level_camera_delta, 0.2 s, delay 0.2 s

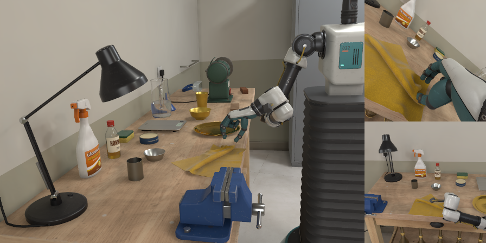R 166 419 1284, -33 94 4, -92 -33 20, 30, tips 15 24 124, 24 69 125, 7 69 126, -10 40 66, -22 39 60. Camera 1362, -1 26 97, 100 6 0

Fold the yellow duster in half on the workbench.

R500485500499499500499t500500500i500500500m501500500r500500500l500500499
